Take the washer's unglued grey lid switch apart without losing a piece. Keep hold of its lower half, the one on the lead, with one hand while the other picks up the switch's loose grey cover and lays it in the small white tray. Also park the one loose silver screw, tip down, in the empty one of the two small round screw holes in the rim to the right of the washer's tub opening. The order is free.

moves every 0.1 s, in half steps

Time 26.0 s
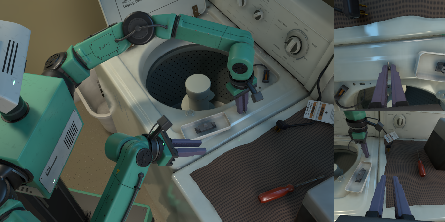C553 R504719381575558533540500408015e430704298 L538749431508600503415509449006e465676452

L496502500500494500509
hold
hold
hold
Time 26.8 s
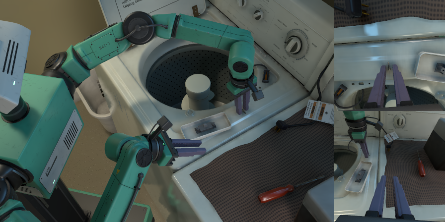C553 R504719381575558533540500408015e430704298 L538749431508600501415507448015e465677453

L498502498474502502500
L498500500470502492500
L498498500469500484500
L498498498469500480500
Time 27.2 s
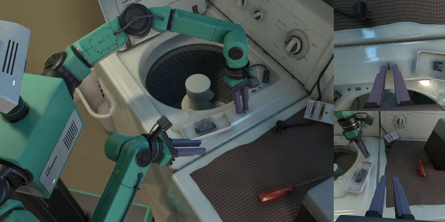C553 R504719381575557533540500408015e430704298 L538749430514596477414500448015e462679463

L498498500469500480500
L496498500469500482500e467516554
L496498500469500482500
L496498498469502482500e467524544
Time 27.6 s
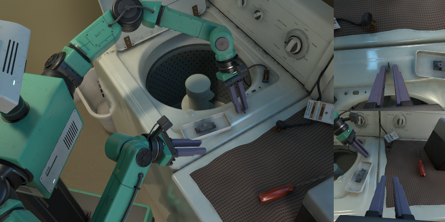C553 R504719381575558533540500408015e430704298 L538749430527585455414500448015e454683476

L498498498469502482500
L498498500469500482500e468526534
L498498500473500482500
L498500500477500485500
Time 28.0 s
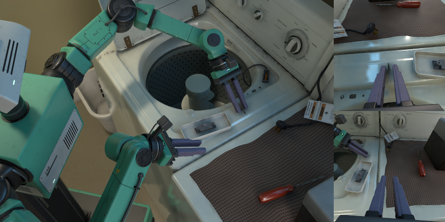C553 R504719381575558533540500408015e430704298 L538748430538568437414500449015e447689484

L498500502485498491500e487512511
hold
L496500500500500500500
hold
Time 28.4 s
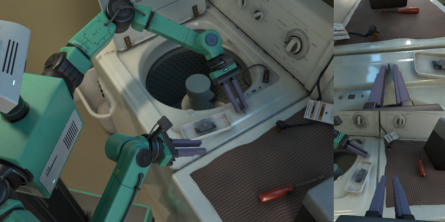C553 R504720381575558533540500408015e430704298 L538748430540564434414500448015e445690486

hold
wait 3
L498500500502500500493
hold
hold
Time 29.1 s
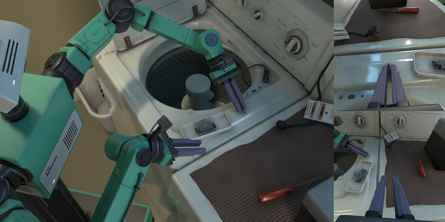C553 R504719381575557533540500408015e430704298 L538748430540564434414500448007e445690486

L498500500500500500497
hold
L498500500502500500497
L498494500
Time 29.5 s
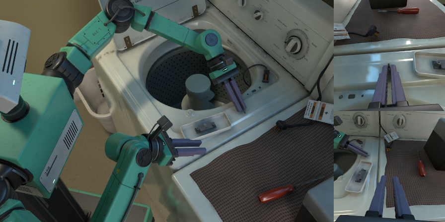C553 R504719381575558533540500408015e430704298 L538748430540564434414500448006e445690486

L498484500
L498474498
L496472498e502484496
L496478498493492510500
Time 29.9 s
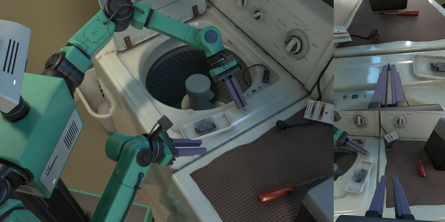C553 R504720381575558533540500408015e430704298 L538744431540564434414500448006e444688486

L496486498484476525500
L498496500475460543500
L498498500467446556500
L498498498462436564500
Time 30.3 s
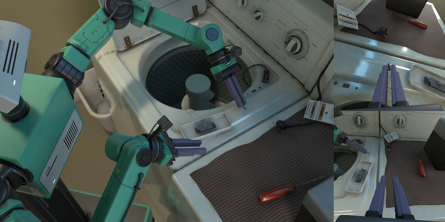C553 R504719381575558533540500408015e430704298 L538743431539564434437467430006e445686485

L496498498460434566500
L496498498460436566500
L498496500460436566500
L498496500460434566500
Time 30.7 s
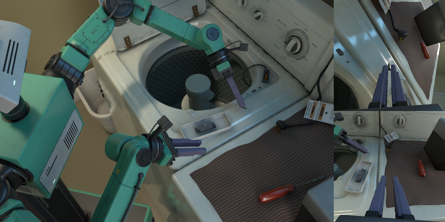C553 R504719381575558533540500408015e430704298 L538743431539564434500428431006e445683484

L496498498460434566500
L496498498460436566500
L496498498460436568500
L498498498460436568500
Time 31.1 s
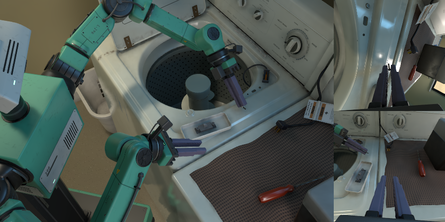C553 R504719381575558533540500408015e430704298 L538743431540564434557427464006e446678482

L498496498462434566500
L496498500462434566500
L496498500460436566500
L496498498462442560500
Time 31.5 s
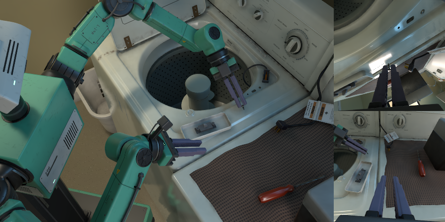C553 R504720381575558533540500408015e430704298 L538743431540564434591463520006e447673478

L498498498471452550500
L500498504480462533500
L501498510491470515500
L503498518498472504500
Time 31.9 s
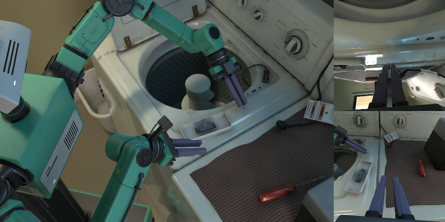C553 R504720381575558533540500408015e430704298 L538743432543564436583500556006e447670477

L505498524500470500500
L504498526500468498500
L504500528500468498500
L504500528500468500500
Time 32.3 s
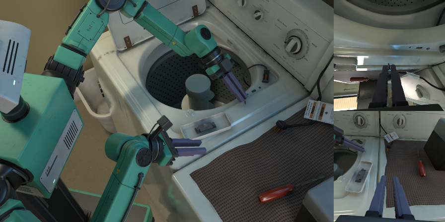C553 R504719381575558533540500408015e430704298 L540743437555564446570500572006e441670481

L506498526500468500500
L506500528502466500500
L504498528502466500500
L502498528500466498500
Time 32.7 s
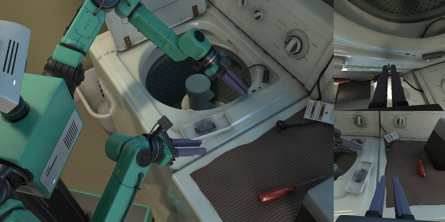C553 R504720381575558533540500408015e430704298 L542744444568564464547500588006e437671485

L502498528500468498500
L502504526500470500500
L503510522500476500500
L501516514500484500500
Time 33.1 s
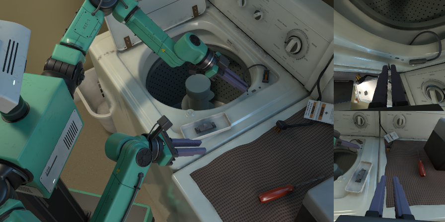C553 R504719381575558533540500408015e430704298 L543745450574564479526501596006e435676488

L500518504
L498516500
L496506500
hold
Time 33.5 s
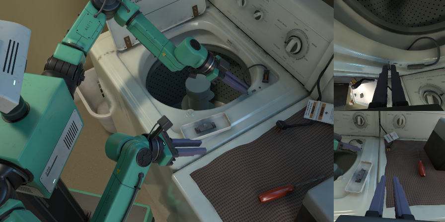C553 R504720381575558533540500408015e430704298 L543749451575564482523501597006e436680489

hold
hold
hold
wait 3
L496500498505498490500
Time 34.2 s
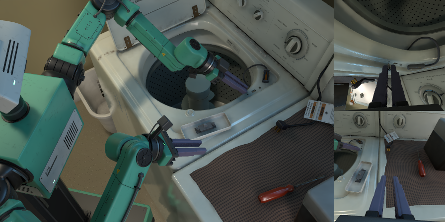C553 R504719381575558533540500408015e430704298 L543748451575563482523500597006e436680489

L498502498509496483500
L498500500507496486500
L496502500
hold
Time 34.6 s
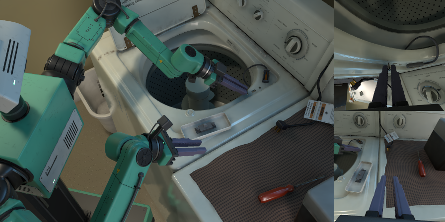C553 R504719381575558533540500408015e430704298 L543750451580558486521495598006e434690492

hold
hold
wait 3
L496496500
hold
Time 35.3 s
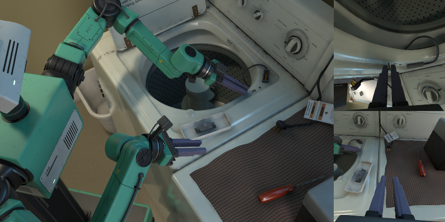C553 R504720381575558533540500408015e430704298 L543750451580558486521495598006e434690492

hold
hold
L496498500502506500500
L494500500504512498500
L494500500
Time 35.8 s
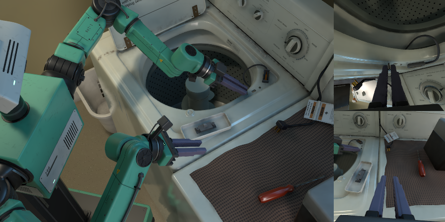C553 R504720381575558533540500408015e430704298 L543750450580558483525493596006e433690492

L494500502
L492500502
L492500502502500504500
L496500504505500516500
